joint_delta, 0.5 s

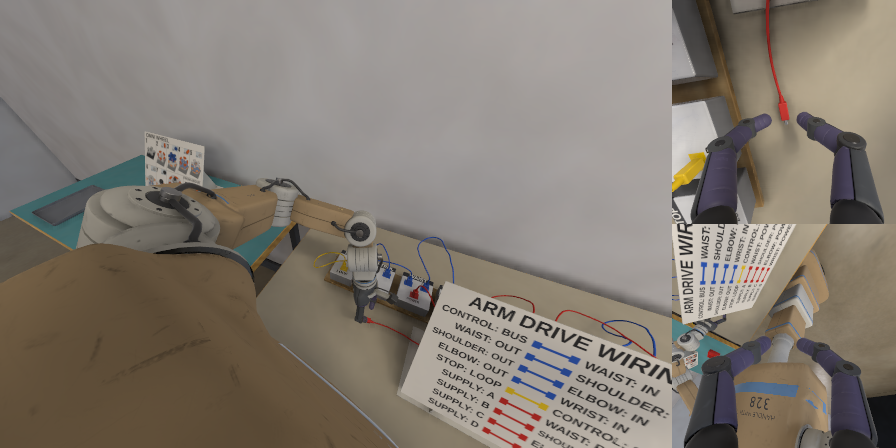R joints 143 47 -125 100 -84 58 -99, 315 -299 1280, -20 36 -91, -57 -80 -19, 28, tips 0 -23 146, 0 22 146. L joints 52 41 -78 98 -69 -26 154, 333 233 880, 4 -16 -99, -95 -31 1, 28, tips 0 23 146, 0 -22 147. Torso joints 652. Base. Head 50 44. Camera 69 63 1526, 46 56 -69, 77 -64 0

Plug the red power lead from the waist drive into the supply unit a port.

R500500500500500500500499t500500500 L485489492466528493463499t500499500i500500500 E499500
